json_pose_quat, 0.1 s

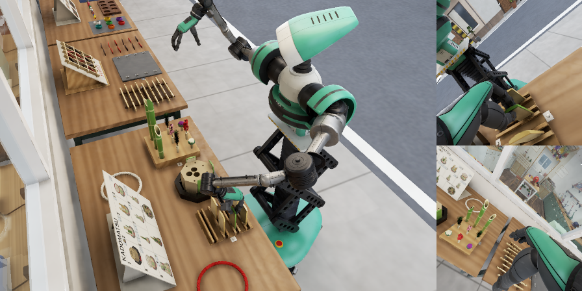R 323 -501 468, 0 0 -100, 100 0 0, 96, tips 15 -12 123, 21 106 124, 4 106 125, -13 107 122, -28 104 102. L 431 225 111, 1 1 -100, 100 0 1, 4, tips 15 -36 124, 24 -55 125, 7 -55 125, -10 -41 58, -21 -40 53. Base. Camera 846 971 1241, -31 -67 -67, -91 42 0
{"right": {"position": [0.323, -0.501, 0.468], "rotation": [0.002, -0.707, -0.708, 0.000], "gripper": 0.096, "thumb": [0.015, -0.012, 0.123], "index": [0.021, 0.106, 0.124], "middle": [0.004, 0.106, 0.125], "ring": [-0.013, 0.107, 0.122], "little": [-0.028, 0.104, 0.102]}, "left": {"position": [0.431, 0.225, 0.111], "rotation": [0.001, 0.707, 0.708, 0.005], "gripper": 0.004, "thumb": [0.015, -0.036, 0.124], "index": [0.024, -0.055, 0.125], "middle": [0.007, -0.055, 0.125], "ring": [-0.010, -0.041, 0.058], "little": [-0.021, -0.040, 0.053]}, "base": [0.000, 0.000, 0.000]}

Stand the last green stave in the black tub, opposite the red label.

{"left": {"position": [0.430, 0.225, 0.140], "gripper": 0.000, "thumb": [0.017, -0.053, 0.118], "index": [0.022, -0.046, 0.122], "middle": [0.006, -0.047, 0.121], "little": [-0.021, -0.041, 0.052]}, "base": [0.000, 0.000, -0.001]}
